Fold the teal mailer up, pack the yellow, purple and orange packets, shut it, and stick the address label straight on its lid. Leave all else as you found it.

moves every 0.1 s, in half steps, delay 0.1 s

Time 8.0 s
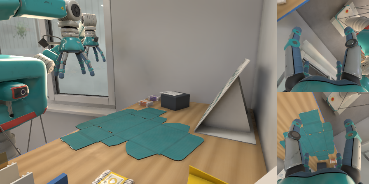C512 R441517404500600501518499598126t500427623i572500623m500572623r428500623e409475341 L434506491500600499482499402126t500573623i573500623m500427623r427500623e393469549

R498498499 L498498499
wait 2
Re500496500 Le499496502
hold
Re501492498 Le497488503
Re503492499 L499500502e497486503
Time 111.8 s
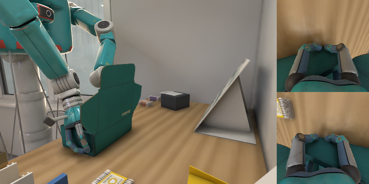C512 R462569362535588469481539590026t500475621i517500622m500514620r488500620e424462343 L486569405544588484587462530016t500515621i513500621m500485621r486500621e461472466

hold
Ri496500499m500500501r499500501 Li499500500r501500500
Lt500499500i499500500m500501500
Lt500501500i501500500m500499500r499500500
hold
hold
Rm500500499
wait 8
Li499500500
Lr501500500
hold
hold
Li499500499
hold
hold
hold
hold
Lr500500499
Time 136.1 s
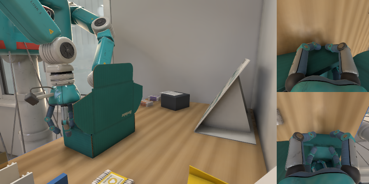C512 R451552361505600499474502596053t500468623i532500623m500534623r467500623e420442327 L486569403547587485586458529018t500517621i516500621m500486621r486500620e459470462

L502506501493502489500i498500500
L502508501492500487500r501500500e492508499
L502508501492500487500
Rm500502502 L501510503493502489500
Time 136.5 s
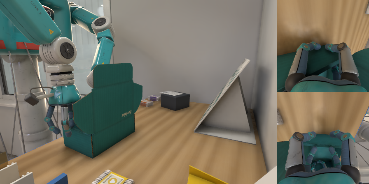C512 R451552361505600499474502596053t500468623i532500623m500534623r467500623e420442327 L486568403551584482584455530018t500517621i517500622m500486621r487500620e459470462

L501512503492502491500
Lr501500500
hold
hold
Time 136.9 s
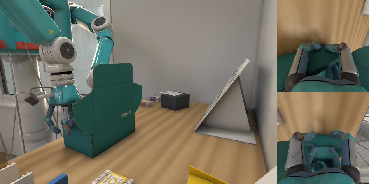C512 R451552361505600499474502596052t500468623i532500623m500533623r467500623e420442327 L487567403553583480583454531018t500517621i517500622m500486621r487500621e459469462

Rm500502502 L501514504496500492500
Lm500501500
Lt500499501
hold
Lt500498500i497500499r501500500
Rm500502502 Lt500496499i494500498m500503499r504500499
Lt500492496i487500494m500510495r511500495
Lt500488493i481500489m500516490r517500490
Lm500515491
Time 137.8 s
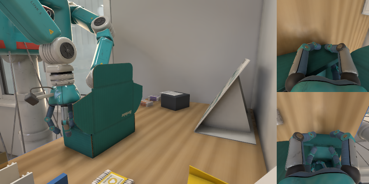C512 R451552361505600499474502596052t500468623i532500623m500533623r467500623e420442327 L487567403553582481583453531013t500515621i515500621m500488620r488500621e459469462

Lt500489494
L499516504
hold
Rm500501502 L499518504
hold
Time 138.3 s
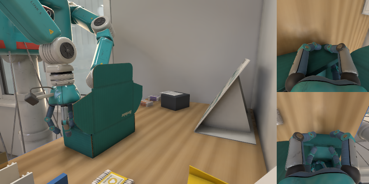C512 R451552361505600499474502596052t500468623i532500623m500533623r467500623e420442327 L487567403553582481583453531013t500515621i515500621m500489620r488500621e459469462

L499520504
hold
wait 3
Lt500491495i485500492m500512493r514500492
L499522504t500492496i487500493m500510494r512500493
